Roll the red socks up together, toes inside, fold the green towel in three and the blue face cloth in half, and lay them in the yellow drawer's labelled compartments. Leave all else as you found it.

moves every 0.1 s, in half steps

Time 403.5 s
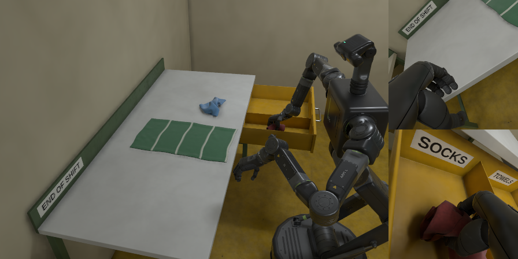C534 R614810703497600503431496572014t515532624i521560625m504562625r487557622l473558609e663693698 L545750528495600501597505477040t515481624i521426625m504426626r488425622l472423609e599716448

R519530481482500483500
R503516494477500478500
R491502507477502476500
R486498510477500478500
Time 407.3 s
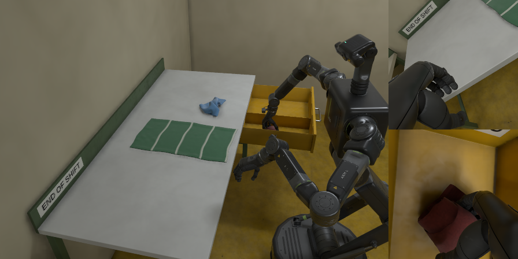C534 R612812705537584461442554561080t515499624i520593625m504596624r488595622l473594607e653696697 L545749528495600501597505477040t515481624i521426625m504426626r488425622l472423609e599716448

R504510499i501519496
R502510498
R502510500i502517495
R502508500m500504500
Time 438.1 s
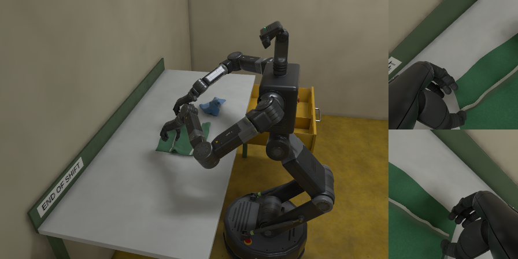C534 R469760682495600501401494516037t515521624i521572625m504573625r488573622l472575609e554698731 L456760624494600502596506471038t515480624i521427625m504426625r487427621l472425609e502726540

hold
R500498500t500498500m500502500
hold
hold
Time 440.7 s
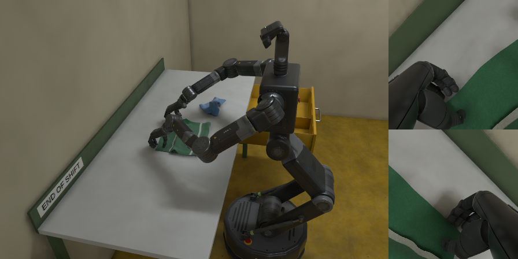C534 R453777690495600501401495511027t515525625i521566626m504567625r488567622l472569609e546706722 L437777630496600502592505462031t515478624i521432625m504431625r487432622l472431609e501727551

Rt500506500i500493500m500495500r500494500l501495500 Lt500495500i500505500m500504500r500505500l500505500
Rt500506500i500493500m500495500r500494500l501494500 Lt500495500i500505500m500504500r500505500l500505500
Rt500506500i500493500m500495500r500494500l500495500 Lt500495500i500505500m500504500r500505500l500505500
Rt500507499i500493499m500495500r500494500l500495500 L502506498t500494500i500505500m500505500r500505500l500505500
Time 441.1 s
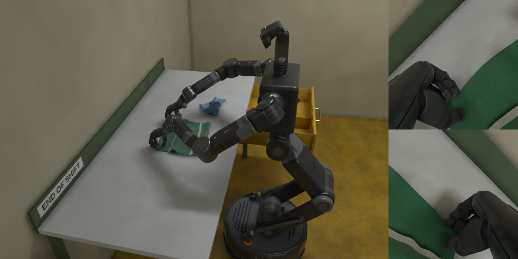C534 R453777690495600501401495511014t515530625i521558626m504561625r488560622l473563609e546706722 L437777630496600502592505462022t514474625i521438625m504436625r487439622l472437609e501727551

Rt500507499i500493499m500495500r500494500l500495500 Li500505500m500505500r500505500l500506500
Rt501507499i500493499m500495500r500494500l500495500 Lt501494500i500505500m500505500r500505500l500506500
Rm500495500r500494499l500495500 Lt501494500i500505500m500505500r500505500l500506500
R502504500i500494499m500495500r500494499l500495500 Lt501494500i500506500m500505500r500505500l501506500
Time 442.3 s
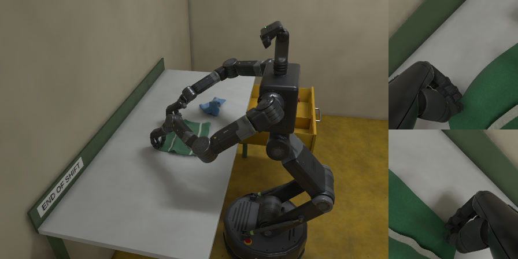C534 R452777690494600500401494511001t514535625i519552626m504550625r488547622l472549609e546706722 L437777630495600502592506462001t515464625i521448626m504448626r487453622l473451609e501727551

Rm500494497 Lt502473489i499514494m501508496
Li498514494
hold
hold
R501490504 L500492498
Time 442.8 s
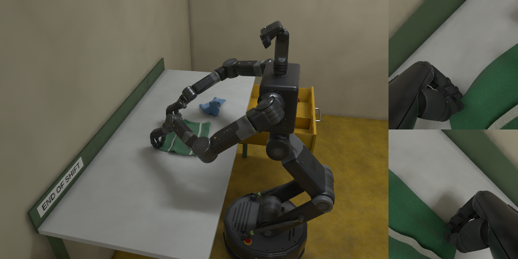C534 R453777689494600500401494511001t513536625i518552626m504551625r488547622l472549609e546706722 L437776630495600503592506462000t516463625i522448626m504449626r487453622l473451609e501727551

R499470506502502502500 L496472499500502502500
R495438507501504506500 L489442502501504504500
R493410505503504509500 L485414504503504509500
R491396507502502511500 L483396503502504511500
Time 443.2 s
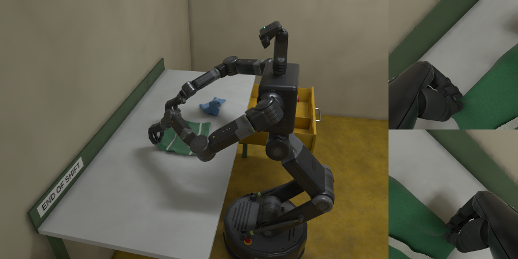C534 R451766691491600501401491513001t513536625i518553626m504551625r488547622l472549609e548702724 L435766631492600504591509460000t516463625i522448626m504449626r487453622l473451609e499724550

R487392508502502512500e500452512 L481392503504502511500
R483394507502502514500 L477394504506502513500
R479396507504502515500 L477396506508502515500e482458499
R479396507503502517500 L477394506508502515500
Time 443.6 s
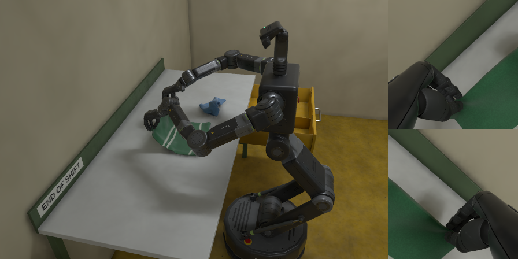C534 R447744692481598503403481514001t513536625i518553626m504551625r488547622l472549609e548693727 L430745633483598508589519459000t516463625i522448626m504449626r487453622l473451609e496716549

R479392507503502517500 L477392506508502515500
R481396507503500517500e502462502 L479396507508500515500
R481394507503500519500e498460500 L477394506507500517500
R481394507503500519500e502462500 L477394506507500517500
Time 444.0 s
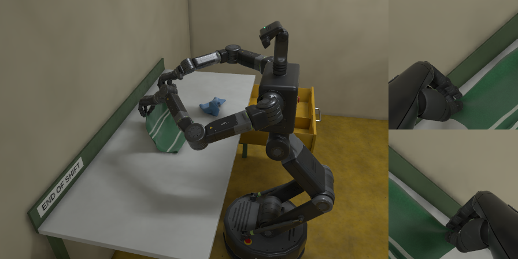C534 R442722694469595505406469514001t513536625i518553626m504551625r488547622l472549609e549685728 L424723634472595513586531460000t516462625i522448626m504448626r487453622l473451609e493708550

R481394505503502519500 L479394505507502517500
R481394505503500521500 L481394505509502520500
R481396505503500521500 L481396503509500520500
R481394507504500523500 L481394505511500520500e492458511
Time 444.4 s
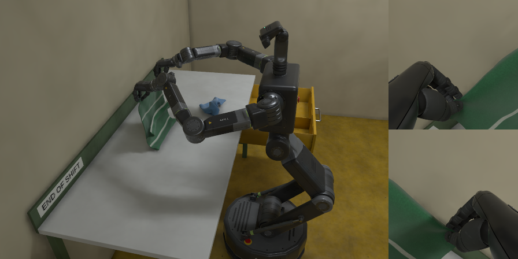C534 R437701695456590507411456514001t513537625i518553626m504551625r488547622l472549609e549679727 L419701636460590518581544462000t516462625i522448626m504448626r487453622l473451609e491700552

R481394505504500523500 L481394505509500520500
R483394505504500523500e495466491 L481394505509500522500
R483396505503500521500e494464487 L481396505511500522500
R483394507502500523500 L481394503511500520500
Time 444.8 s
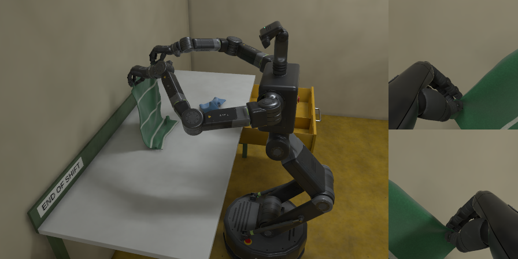C534 R432679697443582510419442513001t513537625i518554626m504551626r488547622l472549609e548672725 L414679638447582524574558465000t516462625i522448626m504448626r487453622l473451609e490692555

R483394505504500523500 L483394503511500520500
R483394503504500523500 L485394504511500522500
R485394504504500523500e491472480 L485394504511500522500
R489396504504500523500e493468481 L488396502509500520500
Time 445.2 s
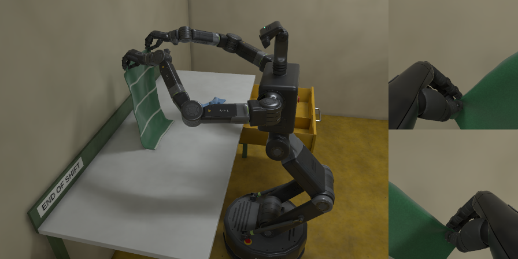C534 R427657698431571511430430511000t513537625i518554626m504551626r488547622l472549609e546666722 L409657639436571530564570470000t516462625i522448626m504448626r487453622l473451609e489683559

R491406503503500521500e493472481 L491406503507500519500
R494426501501500516500 L494426501508498515500
R496452499502500511500 L496452499506498511500
R498476500501502506500t504523491 L498476498
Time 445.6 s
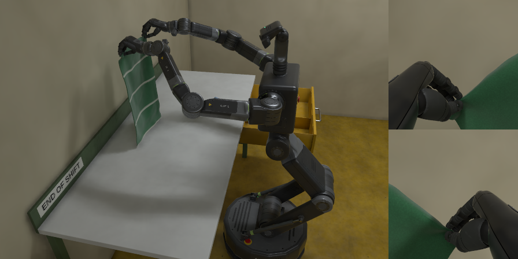C534 R425641699423563512438422510000t513537625i518554626m504552626r488547622l472549609e545661718 L407642640429563533557578474000t516462625i522448626m504448626r487453622l473451609e490677563

Lt501475490
hold
R504498499 L504498499
hold
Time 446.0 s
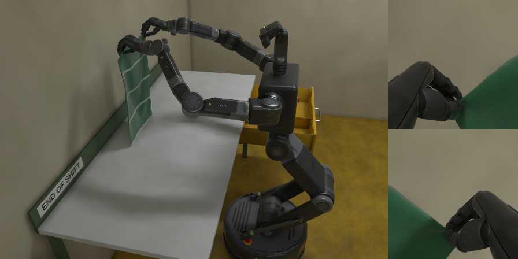C534 R425640699423562513439421510000t513537625i518554626m504552626r488547622l472549609e545661718 L407641639429562533556579474000t516462625i522447626m504448626r487453622l473451609e490676563

hold
hold
R504498499
L503498496
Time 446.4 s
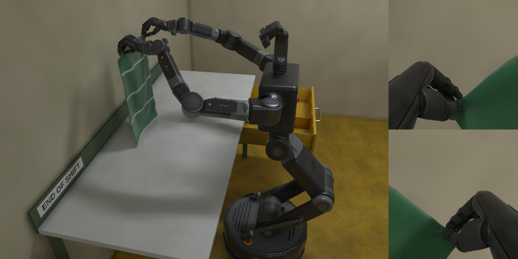C534 R425640699422562513439421510000t513537625i518554626m504552626r488547622l472549609e545661718 L407641639429562533556579474000t516462625i522447626m504448626r487453622l473451609e490676563

hold
hold
hold
hold
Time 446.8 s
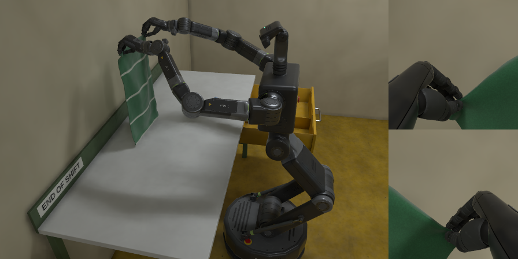C534 R425640699422562513439421510000t513537625i518554626m504552626r488547622l472549609e545661718 L407641639429562533556579474000t516462625i522447626m504448626r487453622l473451609e490677563

hold
hold
hold
hold
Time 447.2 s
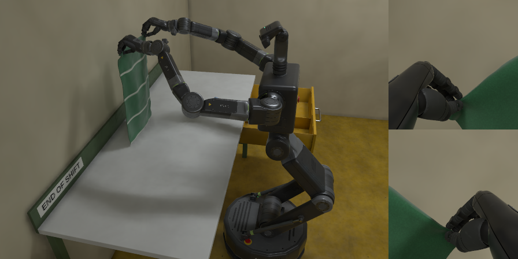C534 R425640699422562513439421510000t513537625i518554626m504552626r488547622l472549609e545661718 L407641639429562533556579474000t516462625i522447626m504448626r487453622l473451609e490677563

hold
hold
hold
hold
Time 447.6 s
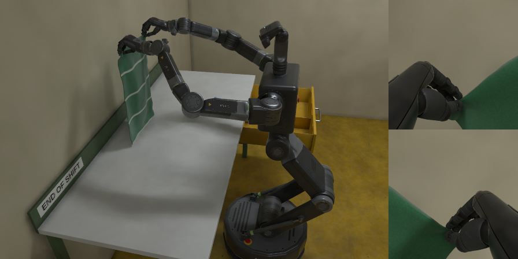C534 R425640699422562513439421510000t513537625i518554626m504552626r488547622l472549609e545661718 L407641639429562533556579474000t516462625i522447626m504448626r487453622l473451609e490677563

hold
hold
hold
hold
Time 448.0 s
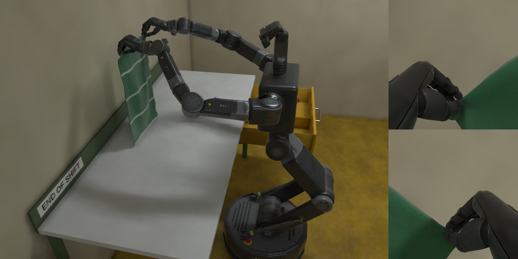C534 R425640699422562513439421510000t513537625i518554626m504552626r488547622l472549609e545661718 L407641639429562533556579474000t516462625i522447626m504448626r487453622l473451609e490677563

hold
hold
hold
hold
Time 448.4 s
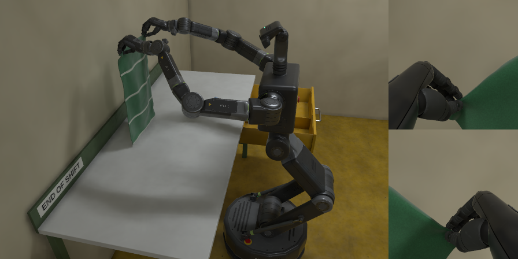C534 R425640699422562513439421510000t513537625i518554626m504552626r488547622l472549609e545661718 L407641639429562533556579474000t516462625i522447626m504448626r487453622l473451609e490677563

hold
hold
hold
hold
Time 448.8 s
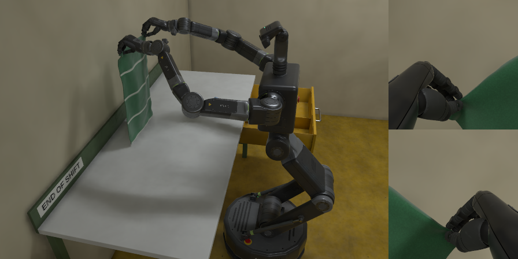C534 R425640699422562513439421510000t513537625i518554626m504552626r488547622l472549609e545661718 L407641639429562533556579474000t516462625i522447626m504448626r487453622l473451609e490677563

hold
hold
hold
hold
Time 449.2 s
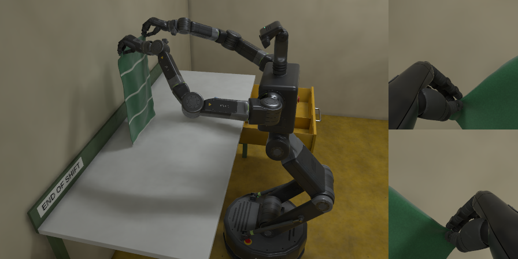C534 R425640699422562513439421510000t513537625i518554626m504552626r488547622l472549609e545661718 L407641639429562533556579474000t516462625i522447626m504448626r487453622l473451609e490677563

hold
hold
hold
hold
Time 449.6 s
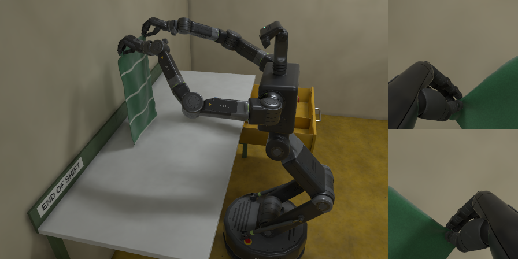C534 R425640699422562513439421510000t513537625i518554626m504552626r488547622l472549609e545661718 L407641639429562533556579474000t516462625i522447626m504448626r487453622l473451609e490677563

hold
hold
hold
hold
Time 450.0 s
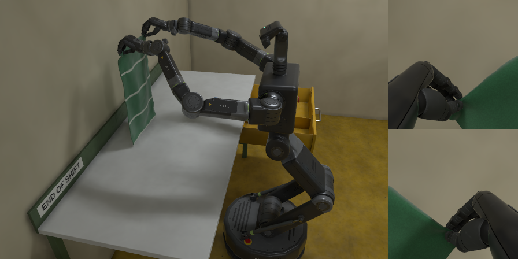C534 R425640699422562513439421510000t513537625i518554626m504552626r488547622l472549609e545661718 L407641639429562533556579474000t516462625i522447626m504448626r487453622l473451609e490677563

hold
hold
hold
hold
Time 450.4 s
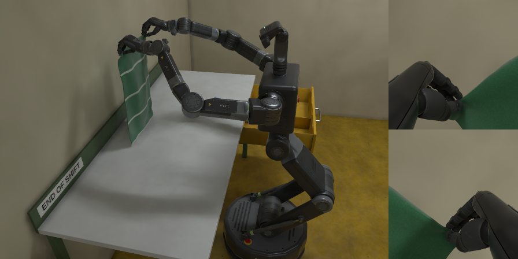C534 R425640699422562513439421510000t513537625i518554626m504552626r488547622l472549609e545661718 L407641639429562533556579474000t516462625i522447626m504448626r487453622l473451609e490677563

hold
hold
hold
hold
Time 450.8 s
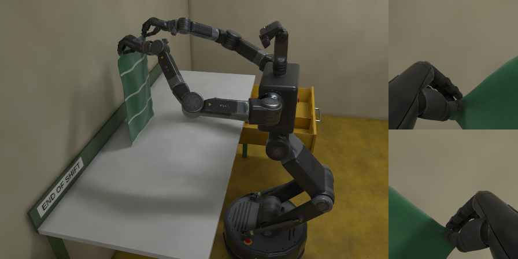C534 R425640699422562513439421510000t513537625i518554626m504552626r488547622l472549609e545661718 L407641639429562533556579474000t516462625i522447626m504448626r487453622l473451609e490677563

hold
hold
hold
R505498497 L504498499
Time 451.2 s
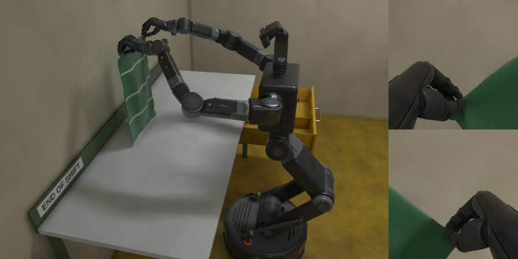C534 R425640699422562513439421510000t513537625i518554626m504552626r488547622l472549609e545661718 L407641639429562533556579474000t516462625i522447626m504448626r487453622l473451609e490677563

R511504496 L511504496
R519514493500498498500 L519514493498500498500
R532530487499498494500 L532528489497502493500e498518471
R545542483500500490500 L545540487495502491500e497520465
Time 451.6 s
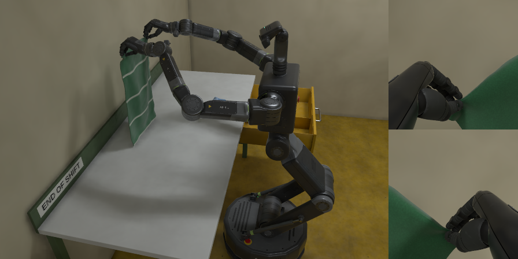C534 R429644698424563512437423510000t513537625i518554626m504552626r488547622l472549609e547663721 L410644638430564533558577473000t516462625i522447626m504448626r487453622l473451609e490679560

R556552479498500486500 L555550482494500487500
R560554477497500481500 L562554479493500483500
R566560478496500475500e532502527 L566560478490500476500
R569564476495500469500 L568564478486500472500
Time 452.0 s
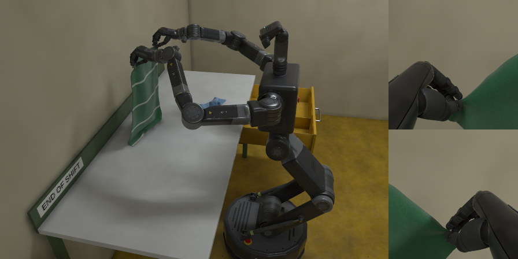C534 R441656694432573511428431511000t513537625i518554626m504552626r488547622l472549609e553665728 L423656634438573529566569469000t516462625i522448626m504448626r487453622l473451609e490684552

R571568477493500465500 L570568479485502467500
R571570477494498463500 L572570479483502465500
R571574477494498461500 L572574477483500465500
R571576477494500461500e517500511 L572576477481500465500e503508482
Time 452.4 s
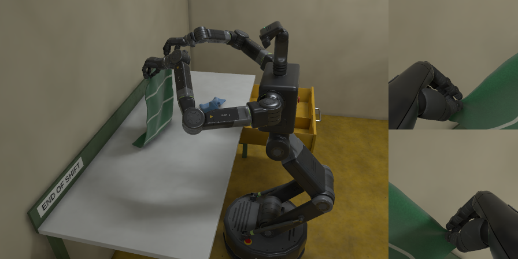C534 R456672689453588507413452513001t513537625i518553626m504551626r488547622l472549609e558666731 L438672630457588521579548463000t516462625i522448626m504449626r487453622l473451609e490688547

R571576477494500463500e515502510 L571578477481500465500
R571576475494500463500e511502508 L572576477483500465500
R571578475494500463500 L572578479485500465500m500507497
R571578477495500465500 L570580479485500467500
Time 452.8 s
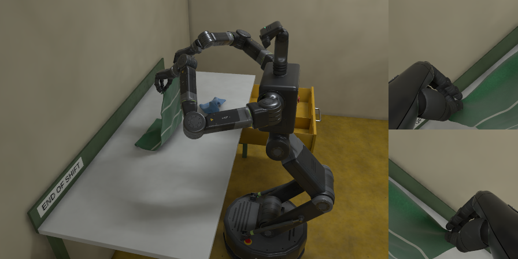C534 R472689684477597503404477515001t513536625i518553626m504551626r488547622l472549609e561667734 L454689625479597510588523459000t516462625i522448626m504449625r487453622l473451609e491691544

R571578477495500469500 L570580479486500472500
R572580477496500473500 L572580477488500476500
R572580477498500477500 L572580477489500478500e508524473
R572580477497500479500 L572580477491502480500e511514467
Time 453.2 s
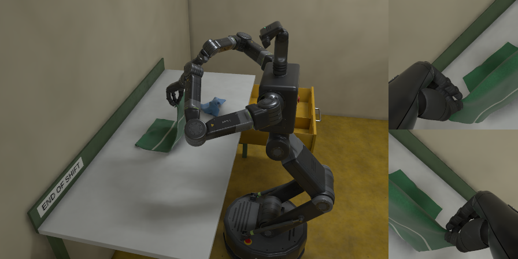C534 R487706679496600501401496516001t513536625i518553626m504551625r488547622l472549609e563672736 L469706621497600502591504458000t516462625i522448626m503450625r487453622l473451609e492698540

R572582477497500481500 L572580477491502482500e512520465
R571582477497500483500 L572580477492500485500
R571582477498500486500 L571584477494500487500
R571582477498500489500e513530510 L570584479495500491500
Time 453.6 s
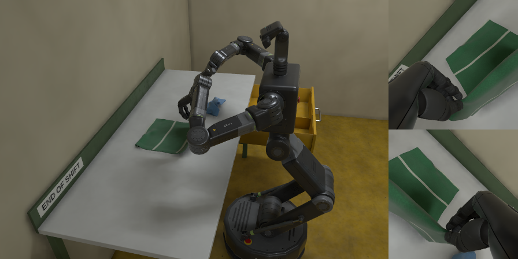C534 R502724675508600499402508516001t513536625i518553626m504551625r488547622l472549609e565678739 L484724616507600497590492457000t516462625i522448626m503450625r487453622l473451609e495704534

R571582477499498494500e513528508 L568584478497500493500
R566582478499498494500 L566582478497500495500
R560576481 L560576481499500496500
R551570484499500496500 L551568484499500496500
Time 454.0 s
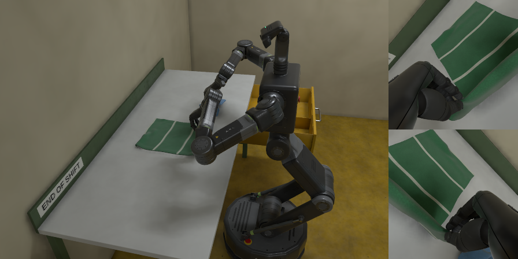C534 R515741671512599498402512515001t513536625i518553626m504551625r488547622l472549609e567685740 L497741612511599495590488458000t516462625i522448626m503450625r487453622l473451609e500713529

R536554488 L536552488499500496500
R523534494500500498500 L524534492
R511514496500500498500 L511516496
R504504499 L504504499
